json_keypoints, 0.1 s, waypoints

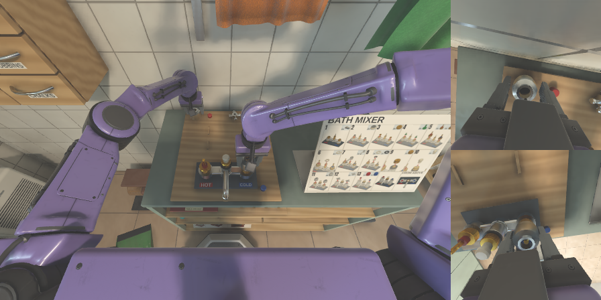R 395 -77 128, 0 0 -100, 2 -100 0, 51. L 723 148 44, 27 0 -96, 1 -100 1, 62. Base. Head 0 57. Camera 121 0 629, 54 0 -84, 0 -100 0
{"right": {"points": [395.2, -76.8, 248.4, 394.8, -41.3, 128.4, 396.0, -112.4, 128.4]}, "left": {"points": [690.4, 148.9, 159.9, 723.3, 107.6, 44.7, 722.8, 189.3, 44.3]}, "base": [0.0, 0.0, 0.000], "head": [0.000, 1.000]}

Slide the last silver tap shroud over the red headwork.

{"right": {"points": [394.8, -76.8, 237.9, 394.0, -47.8, 117.8, 394.9, -106.1, 117.9]}, "left": {"points": [690.7, 148.9, 155.0, 722.8, 107.7, 39.5, 722.4, 189.4, 39.2]}, "base": [0.3, 0.0, -0.001]}
